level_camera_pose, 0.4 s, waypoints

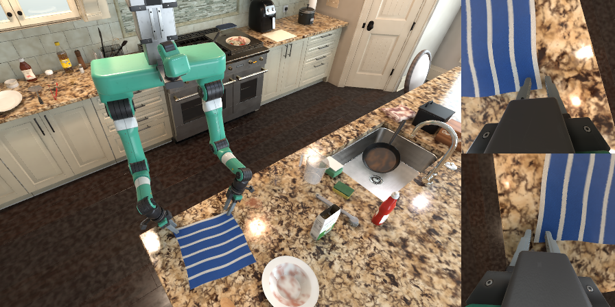R -264 1144 681, 35 93 12, 40 -3 -92, 29. L -13 1144 785, -33 93 -18, -40 4 92, 29. Base. Camera 1159, 0 69 73, 100 0 0
R434786420535593512540497408029 L497786446467593482460504592029 B500500500

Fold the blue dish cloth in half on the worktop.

R434786419535593512540497408021 L497786445468593482460504592023
